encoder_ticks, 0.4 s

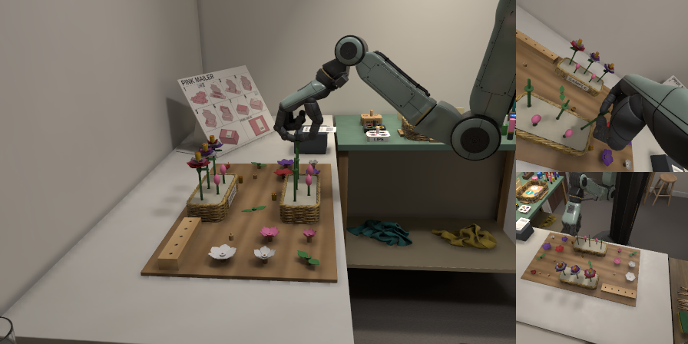R joints -17 5 124 8 -90 -10, 530 190 935, 4 2 -100, 87 50 4, 0, tips 22 40 129, 25 67 131, 8 53 83, -13 50 73. Torso joints 664. Base. Camera -197 1060 1261, 67 -66 -34, -72 -70 -4
1851,2099,3461,2137,1025,1938,0,22,40,129,25,67,131,8,53,83,-13,50,73,664,0,0,2048

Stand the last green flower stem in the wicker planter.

1853,2074,3435,2138,1081,1928,0,22,43,128,25,64,129,8,53,82,-13,50,73,664,0,0,2048
